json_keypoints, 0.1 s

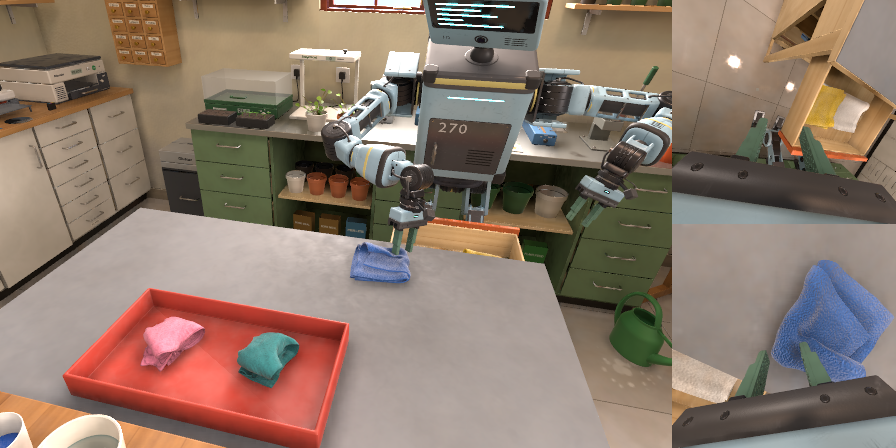R 546 -163 831, 20 -7 -98, 72 -66 19, 43. L 335 339 884, 13 -35 -93, 16 -92 36, 46. Base. Camera 1543 -146 1476, -85 -18 -50, -22 98 2
{"right": {"points": [522.2, -154.5, 948.4, 523.0, -141.8, 825.0, 568.6, -183.5, 837.0]}, "left": {"points": [319.6, 380.1, 995.5, 339.8, 308.3, 895.9, 329.5, 368.8, 872.0]}, "base": [0.0, 0.0, 0.000]}

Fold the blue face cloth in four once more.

{"right": {"points": [522.0, -154.7, 944.6, 522.8, -142.0, 821.2, 568.4, -183.7, 833.2]}, "left": {"points": [319.9, 380.1, 995.7, 340.0, 308.3, 896.1, 329.8, 368.8, 872.2]}, "base": [0.0, -0.1, 0.000]}
